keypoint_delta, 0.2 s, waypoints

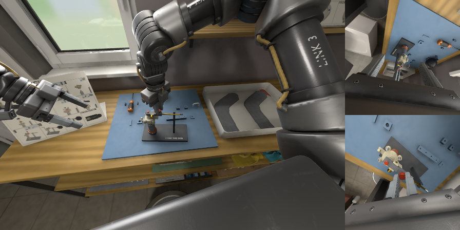R -60 366 345, 0 100 4, 62 -3 78, 16. L -317 299 259, 54 83 16, -28 0 96, 87. Base. Head -16 50. Camera 1400, 0 76 65, 100 0 0

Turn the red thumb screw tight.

R500500501493500491506500506 L500500500502500500500500499 B500500500 E503500
